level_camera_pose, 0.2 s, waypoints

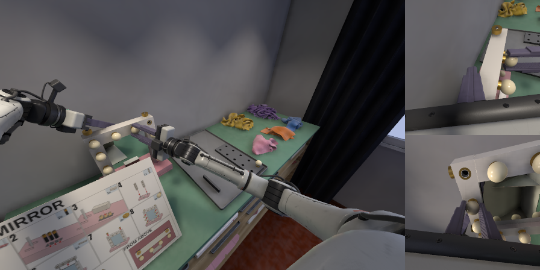R -272 295 488, -89 -12 44, -25 94 -24, 30. L -373 281 498, 30 61 73, 92 0 -38, 0. Base. Head -30 33. Camera 566, 0 55 84, 100 0 0
R432574372411488544475594476030 L407570375530561573592500462000 B500500500 E500500

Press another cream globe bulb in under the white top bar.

R432574371411488544475594476020 L408572374531562572592500461000 B499500499 E503500
